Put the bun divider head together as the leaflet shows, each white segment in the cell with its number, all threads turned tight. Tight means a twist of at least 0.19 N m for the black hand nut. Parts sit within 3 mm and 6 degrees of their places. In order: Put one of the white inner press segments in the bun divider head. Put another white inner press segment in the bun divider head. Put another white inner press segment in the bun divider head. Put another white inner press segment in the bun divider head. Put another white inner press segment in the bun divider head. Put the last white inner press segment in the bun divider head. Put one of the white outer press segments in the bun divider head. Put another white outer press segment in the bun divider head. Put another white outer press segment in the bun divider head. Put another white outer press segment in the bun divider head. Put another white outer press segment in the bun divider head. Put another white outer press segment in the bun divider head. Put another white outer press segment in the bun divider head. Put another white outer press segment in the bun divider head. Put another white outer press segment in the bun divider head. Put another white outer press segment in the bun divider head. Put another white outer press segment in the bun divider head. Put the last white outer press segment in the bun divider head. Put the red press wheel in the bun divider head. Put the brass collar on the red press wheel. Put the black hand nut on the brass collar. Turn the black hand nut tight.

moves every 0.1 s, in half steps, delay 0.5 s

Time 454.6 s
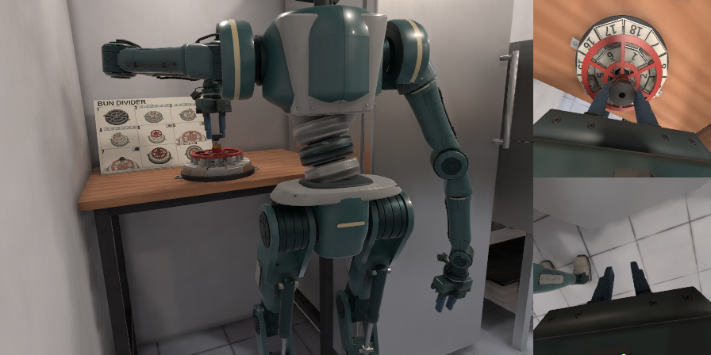C513 R638676510493597524597500526030e625550492 L457533551499600499577501563042e406474497

L498502501500608500500
L498502501500610500500
L499502503500610500500e500498500
L499502503500608500500
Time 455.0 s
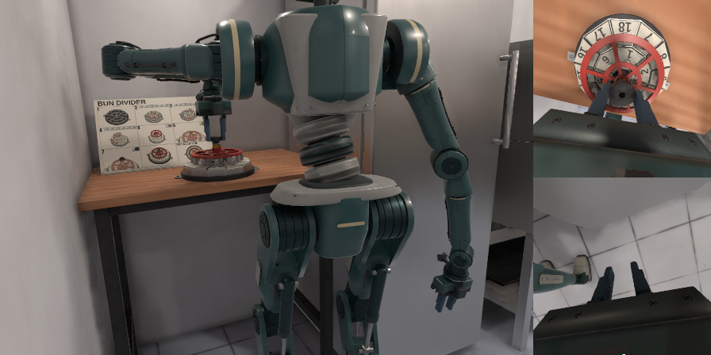C513 R638676510493597524597500526030e625550492 L457535550499600500594501534042e406475496

L499502503500608500500
L499502503499608498500
L499502503499606498500e500498500
L499502503500606500500
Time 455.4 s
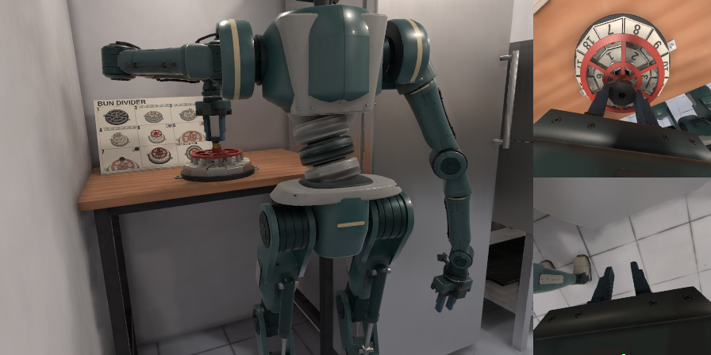C513 R638676510493597524597500526030e624550492 L457535550499600499589501455042e406475496

L499502503499610498500
L499502503499610498500
L501502502500608500500e500498500
L501502502500606500500
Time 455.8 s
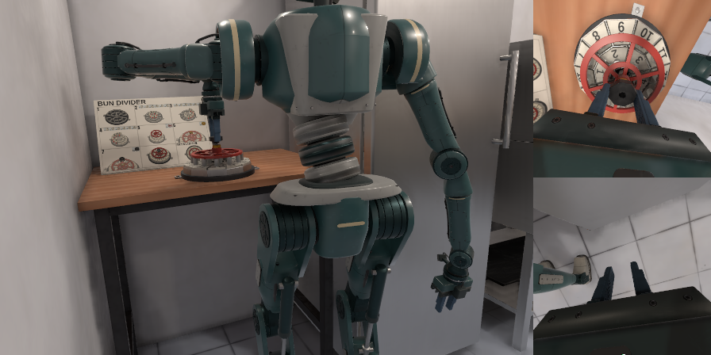C513 R638676510493597524597500526030e625550492 L457535551499600500528500404042e406475496

L501502502499608498500
L501502502500608500500
L501502502500608500500e501498502
L501502502500600500500
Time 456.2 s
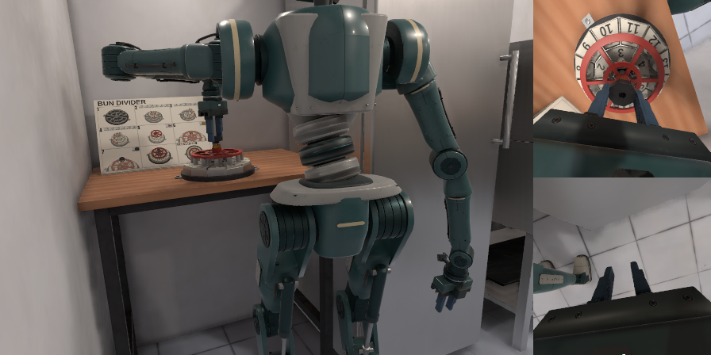C513 R638676510493597524597500526030e624550492 L457535551499600500448499414042e406476496

L501502502500562500500
hold
hold
hold
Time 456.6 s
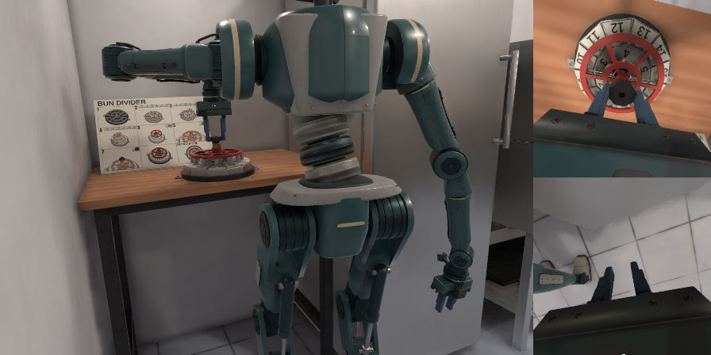C513 R638676510493597524597500526030e624550492 L457535551499600500402499479042e406476497

L500500500500500500500
hold
hold
hold
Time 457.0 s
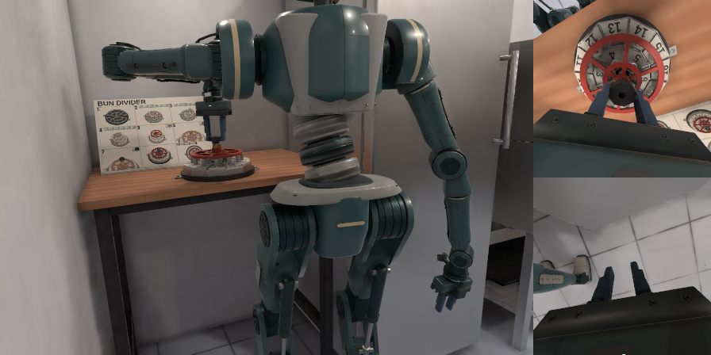C513 R638676510493597524597500526030e624550492 L457535551499600500404499527042e406476497

L500500500500500500513
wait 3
L500500500500482500513
L500498500500438500500
L498498501500402500500
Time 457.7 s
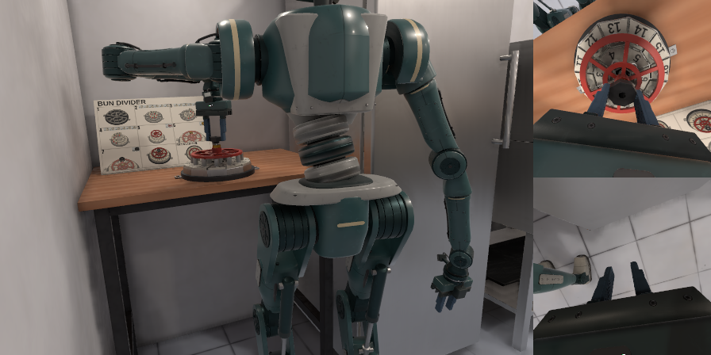C513 R638676510493597524597500526030e624550492 L457535551499600500404499527047e406476497

L498498501500390500500
L498500501500388500500e500494500
L499500498500390500500
L499500498500390500500
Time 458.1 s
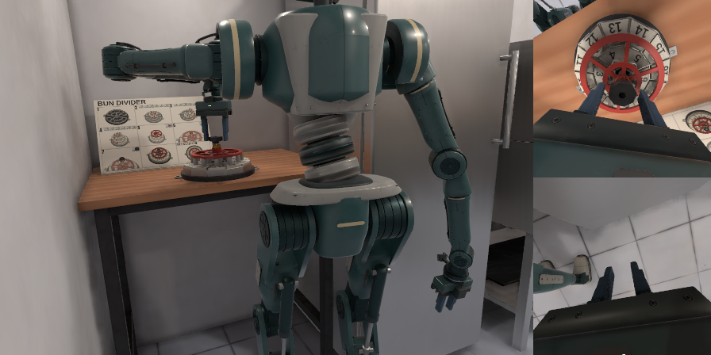C513 R638676510493597524597500526030e624550492 L457535551499600500402499522064e406476497

L499502498499388498500
L499500498500390500500
L499498498500388500500e503494501
L502500499500388500500
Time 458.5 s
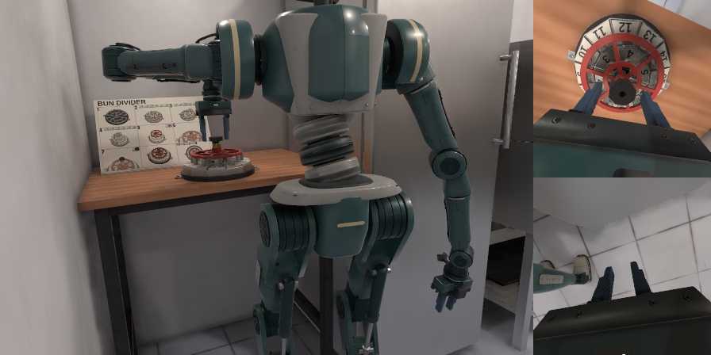C513 R638676510493597524597500526030e624550492 L457535551499600500416499446068e406475497

L502500499500390500500
L501502497500390500500
L499500498500388500500e499496498
L500498500500390500500
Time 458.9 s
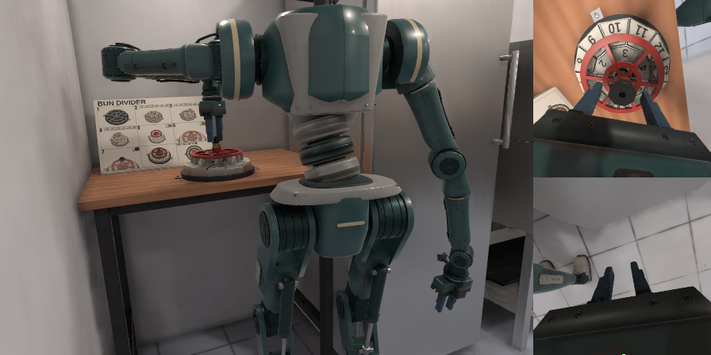C513 R638676510493597524597500526030e624550492 L457535551499600500484500401068e406476496

L502500499500388500500
L502502499500388500500
L502500499500388500500e503496501
L503498501500388500500
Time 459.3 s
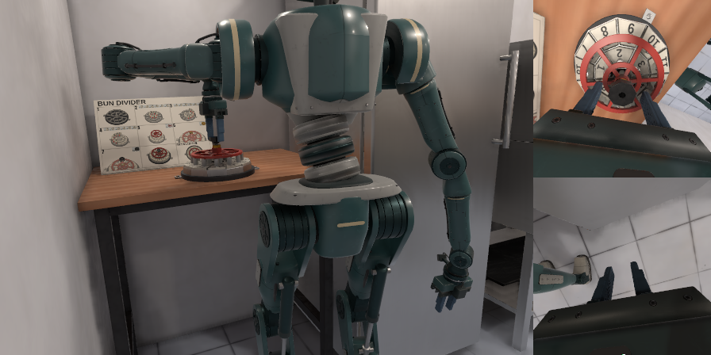C513 R638676510493597524597500526030e624550492 L457535551499600500563500423068e406476496

L503500501500388500500
L501500502498390501500
L501500502498390501500e501494504
L501500502500388500500
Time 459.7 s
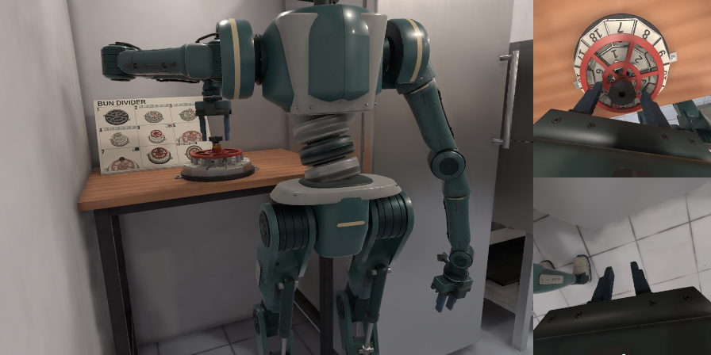C513 R638676510493597524597500526030e623550493 L457535550499600500599501485068e406476496

L500500500500388500500
L500500500500390500492
L501500502500390500500e501496502
L501500502500406500469
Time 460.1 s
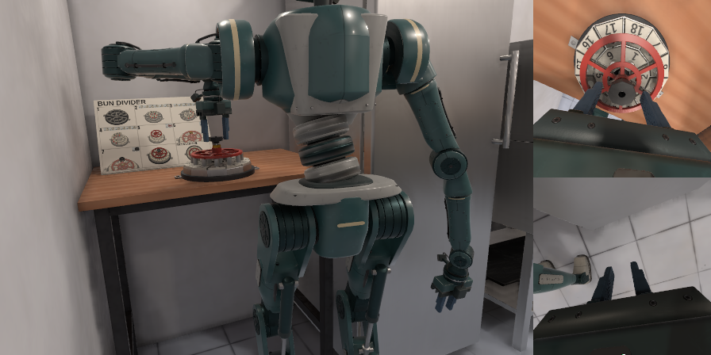C513 R638676510493597524597500526030e624550492 L457534551499600500570501572068e406475497

L501500502500450500500
hold
hold
hold
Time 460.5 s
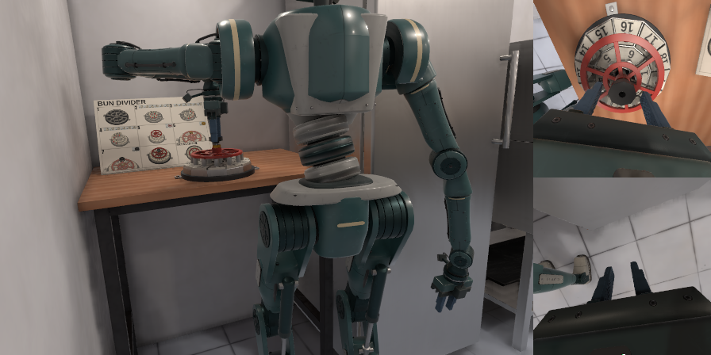C513 R638676510493597524597500526030e624550492 L457534551499600500492500600066e406475497

hold
L499500498500546500490
L499500498500594500500
L499500498500610500500
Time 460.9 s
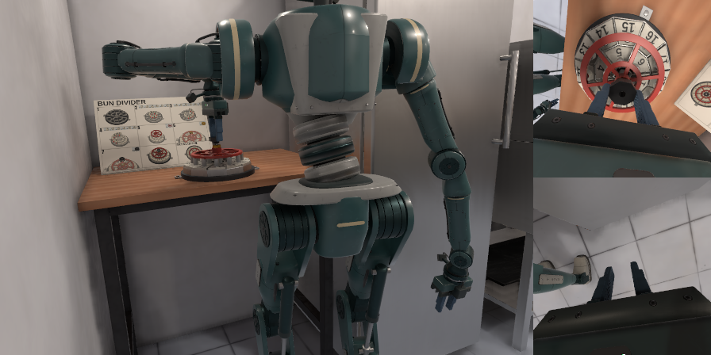C513 R638676510493597524597500526030e623550493 L458535551499600500451500587042e406474497

L499500498500612500500e500496500
Re504498499 L497500499500614500500
L498500501500612500500
L498500501500612500500
L498500501500614500500
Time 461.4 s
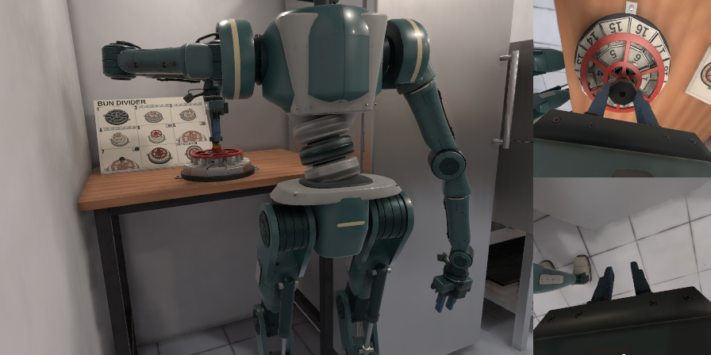C513 R638676510493597524597500526030e623550492 L458535551499600500483500599042e406475497

L498500501500612500500e499496498
L499500503500612500500
L499500503500614500500
L499500503500614500500
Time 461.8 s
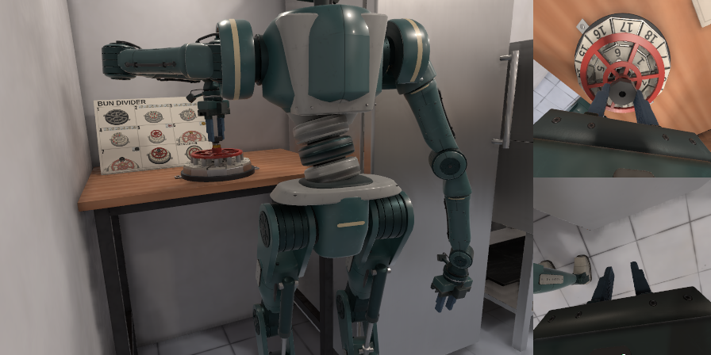C513 R638676510493597524597500526030e624550492 L458535550499600499562501578042e406475497

L499500503500612500500e500498500
L501500502499612498500
L501500504499612498500
L501500504500614500500
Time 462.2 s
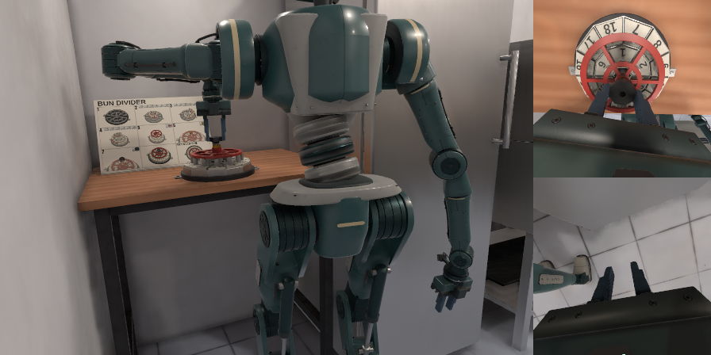C513 R638676510493597524597500526030e624550492 L457535550499600499600501505042e406475496

L501500504499614498500e501496502
L503500503499614498500
L503500501499612498500
L503500501499614498500
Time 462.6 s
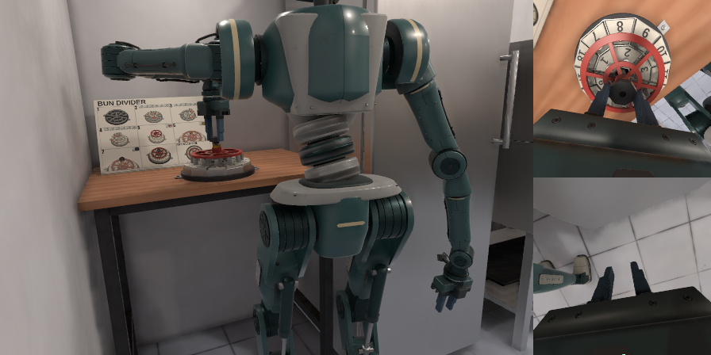C513 R638676510493597524597500526030e624550492 L457535550499600500577501436042e406475496

L503500501500612500500
L504500501500612500500e501496504
Re502500499 L504500501497614499500
L504500499498612501500
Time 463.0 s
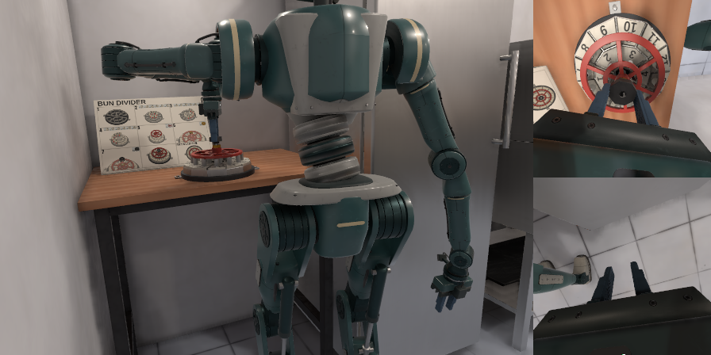C513 R638676510493597524597500526030e624550492 L456535551498600500492500400042e406475496

L504500499500612500500
L502500499500604500500
L502500499498566501500
hold
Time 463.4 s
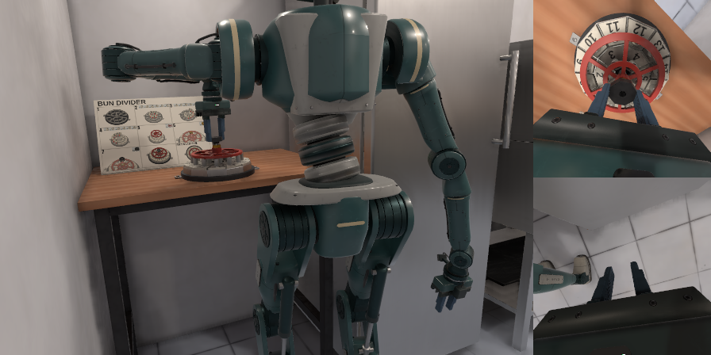C513 R638676510493597524597500526030e623550493 L457535551499600500427499432042e406476497

hold
L499500498500500500500
hold
hold
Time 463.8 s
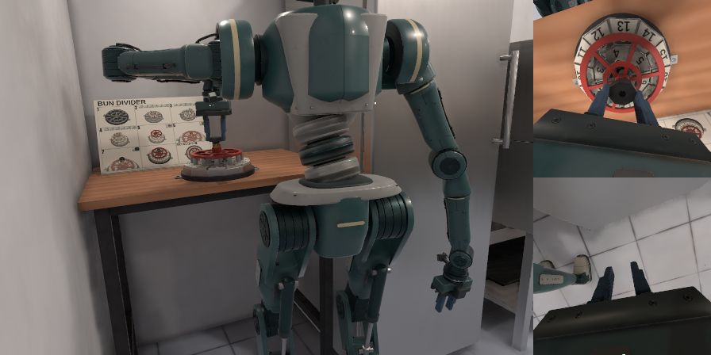C513 R638676510493597524597500526030e624550492 L457535551499600500400499510042e406476497

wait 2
L499500498498500501513
hold
L500500500500500500500
hold
L501500502500476500513e500492500
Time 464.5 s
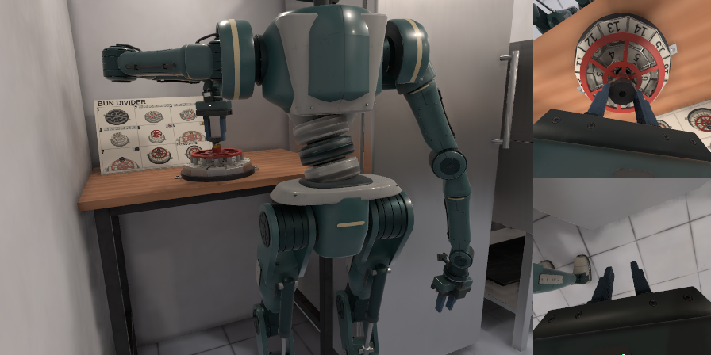C513 R638676510493597524597500526030e624550492 L457535551499600500404499528042e406476497

L501500502500430500500
L498500501500398500500
L497500499500390500500
L497500499500390500500e499496498
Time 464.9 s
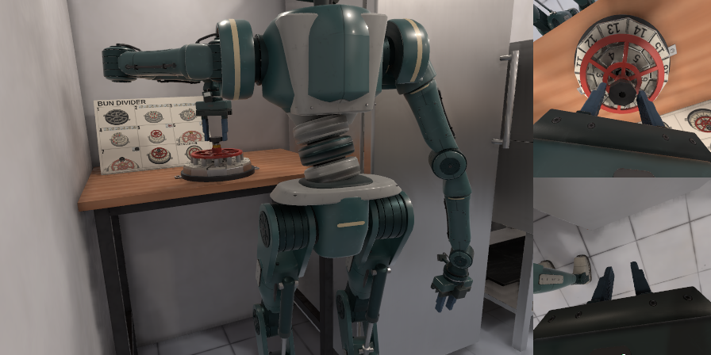C513 R638676510493597524597500526030e624550492 L457535551499600500404499528055e406476497

L500500500500390500500
L500500500500388500500
L499500498500388500500
L499500498500390500500e499496498
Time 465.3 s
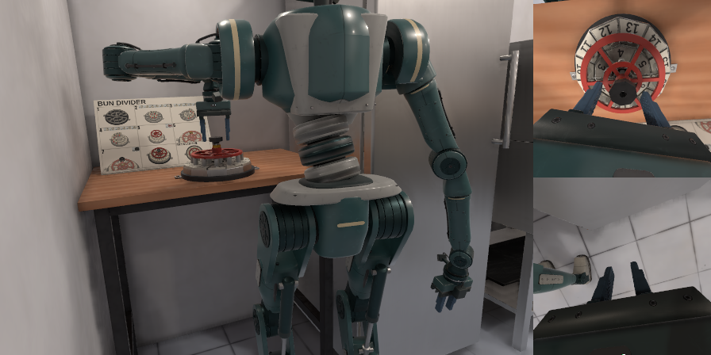C513 R638676510493597524597500526030e624550492 L457535551499600500401499483068e406476497

Re506498498 L499500498500388500500
L499500498500388500500
L501500497500388500500
L502500499500388500500
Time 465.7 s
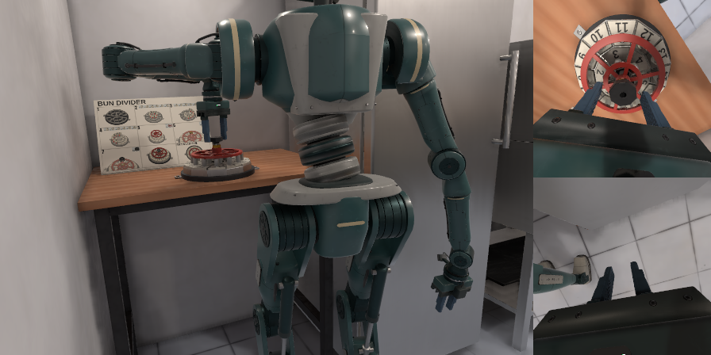C513 R638676510493597524597500526030e623550493 L457535551499600500447499415068e406476497

L502500499500388500500e501494502
L502500499498390501500
L502500499498390501500
L502500499500390500500
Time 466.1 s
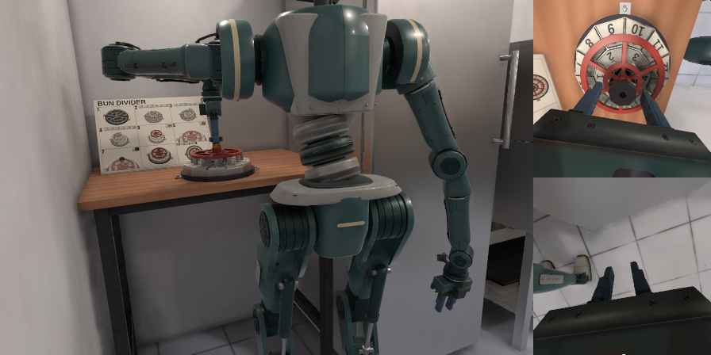C513 R638676510493597524597500526030e624550492 L457535551499600500528500404068e406475496

L500500500501390502500
L500500500500388500500e503494501
L503500501500388500500
L503498501500388500500
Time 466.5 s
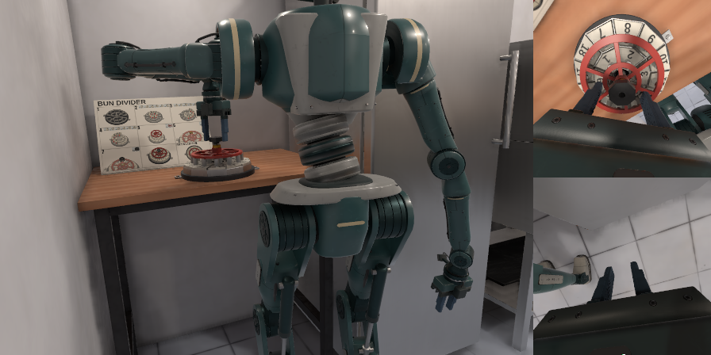C513 R638676510493597524597500526030e623550493 L457535551499600499591501458068e406475496

L501500502500390500500
L501500502500388500500e501496502
Re504500499 L501500502500388500500
L501500502500390500492
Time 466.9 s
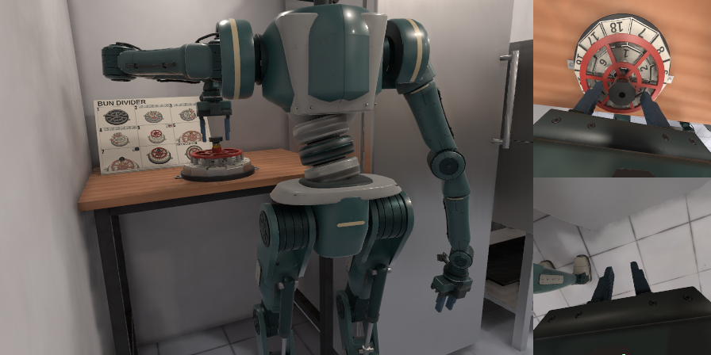C513 R638676510493597524597500526030e623550493 L457535551499600500592501539068e406475497

L498500501498390501500
L498500501498414501468
L501500502500458500500
hold
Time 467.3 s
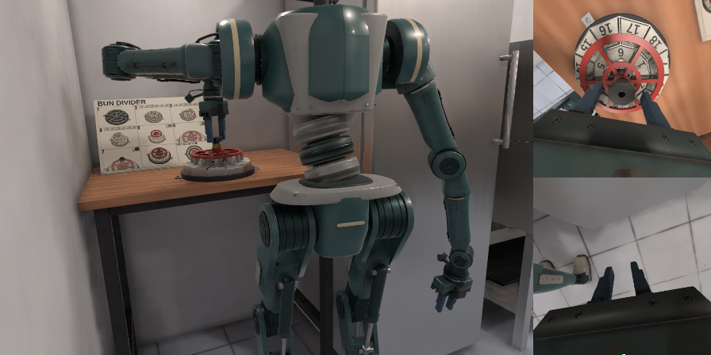C513 R639676510493597524597500526030e623550493 L458535551499600500531500595068e406475497

hold
hold
hold
L501500502500500500490
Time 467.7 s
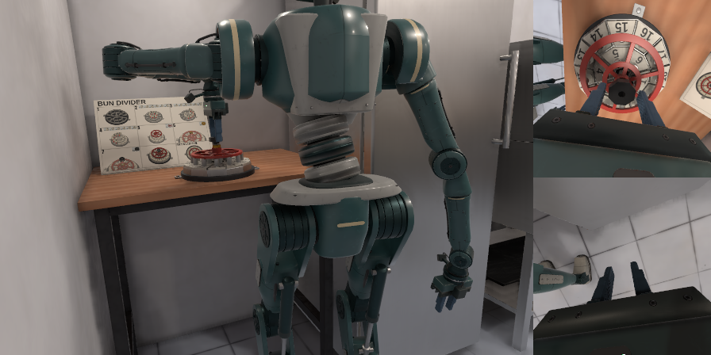C513 R638676510493597524597500526030e624550492 L457535551499600500456500590051e406475497

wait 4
L500500500502548499500e499494498
Re500500500 L500500500502596499500
L500500500500612500500
L500500500500612500500
L500500500502612499500
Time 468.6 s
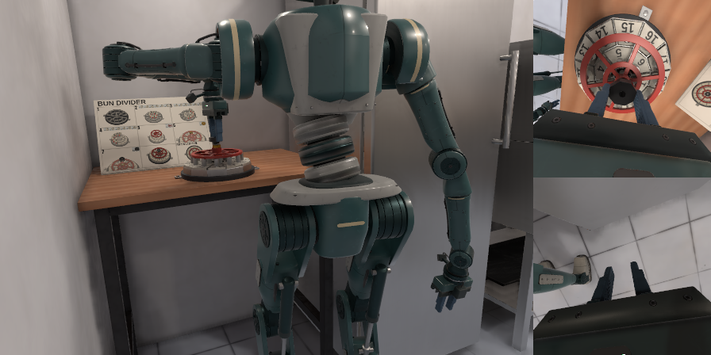C513 R638676510493597524597500526030e624550492 L457535551499600499452500588042e406475497

L500500500502612499500e499496496
L498500501499612498500
L499500503499612498500
L499500503499612498500
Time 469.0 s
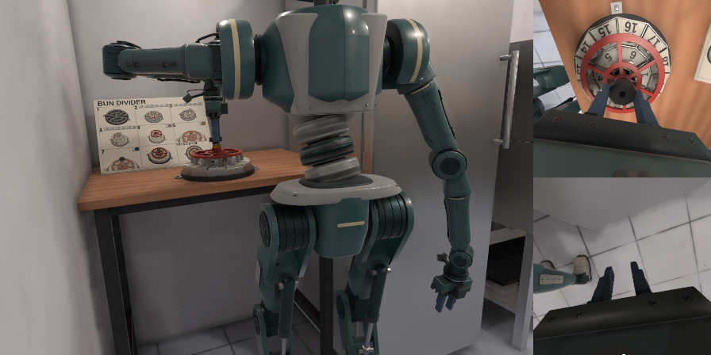C513 R638676510493597524597500526030e624550492 L458535551499600499506501600042e406475497

L499500503499612498500
L499500503499612498500e499496498
L499500503499610498500
L499500503499612498500
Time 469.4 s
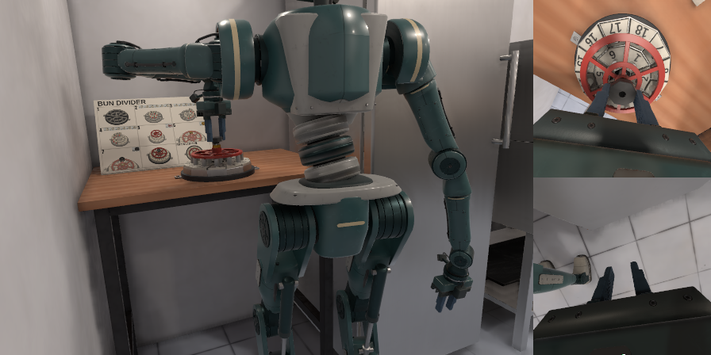C513 R638676510493597524597500526030e624550493 L457535550499600499578501562042e406475497

L501500504499612498500
L501500504499612498500e501498502
L501500504499612498500
L501500504499612498500
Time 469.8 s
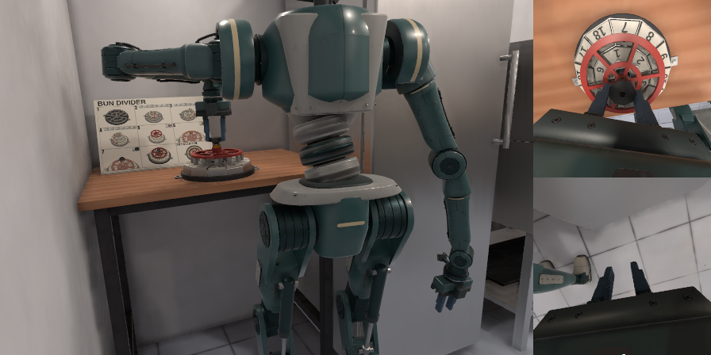C513 R638676510493597524597500526030e624550493 L457535550498600500598502482042e406475496

L501500504498612501500
L503500503498612501500e501496504
L503500503498610501500
L503500503498610501500
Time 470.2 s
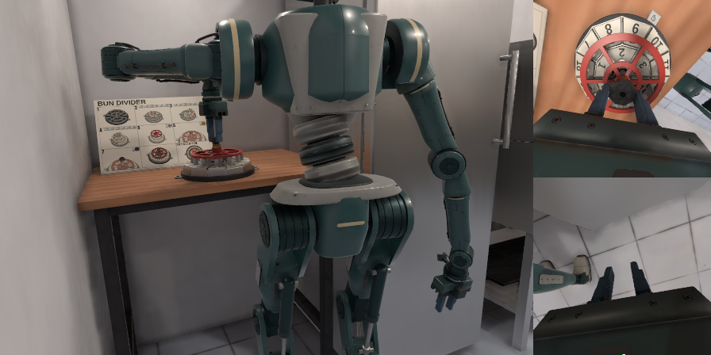C513 R638676510493597524597500526030e623550493 L457535551499600500552501415042e406475496

L503500501498610501500
L503500501500614500500e501498504
Re502500499 L503500501500612500500
L503500501500610500500
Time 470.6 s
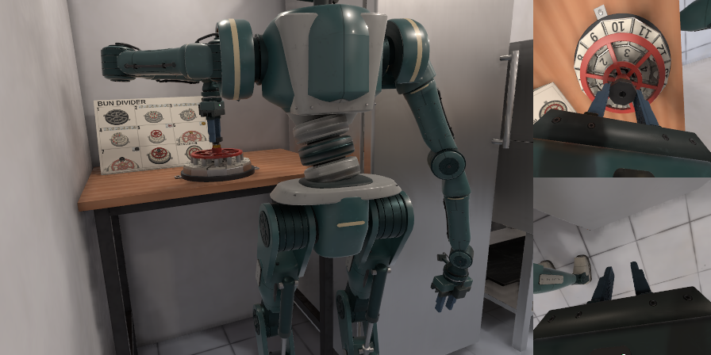C513 R638676510493597524597500526030e624550493 L456535551499600500470500405042e406476496

L503500501500604500500
L503500501500566500500
L500500500500524500500
L500500500
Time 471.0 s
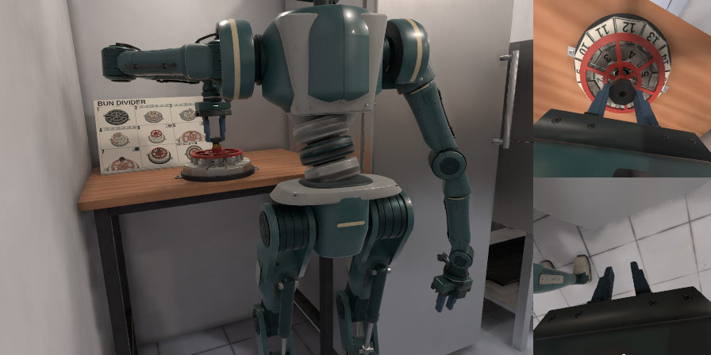C513 R639676510493597524597500526030e623550493 L457535551499600500409499459042e406476497

hold
L500500500500500500513
hold
hold
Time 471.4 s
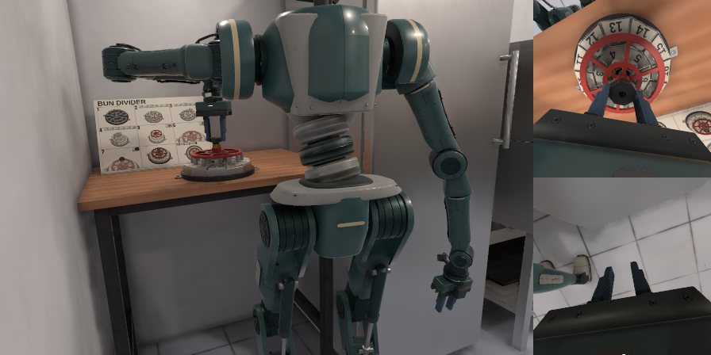C513 R638676510493597524597500526030e624550492 L457535551499600500404499527042e406476497

hold
L500500500500492500513
L500500500500452500500e501494502
L498500501500410500500
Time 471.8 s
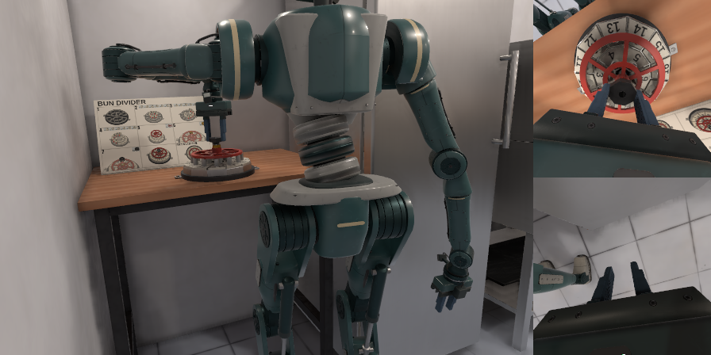C513 R638676510493597524597500526030e624550492 L457535551499600500404499529047e406476497

L498500501500392500500
L497500499498388501500
L499500498500390500500e502496499
L499500498500390500500
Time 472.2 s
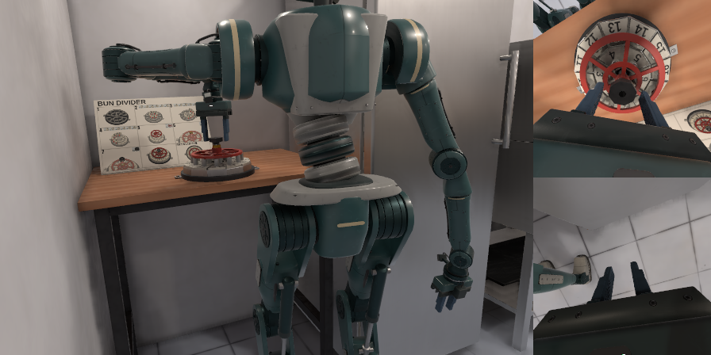C513 R638676510493597524597500526030e624550492 L457535551499600500402499522067e406476497

L499500498500390500500
L499500498500390500500
L500500500500388500500e500496500
L500500500500388500500
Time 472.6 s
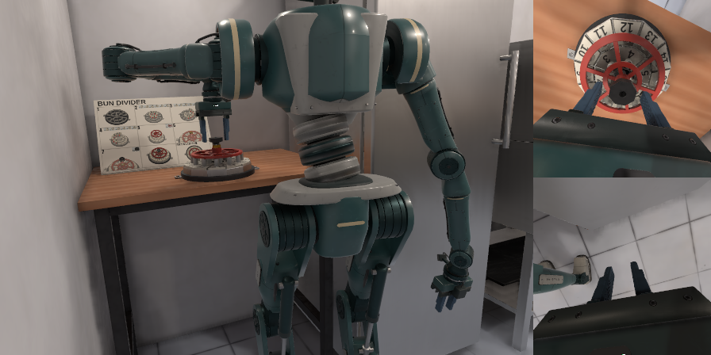C513 R638676510493597524597500526030e623550493 L457535551499600500417499444068e406476497

L501500497500388500500
L501500497500388500500
L500500500500390500500e503494503
L500500500500390500500
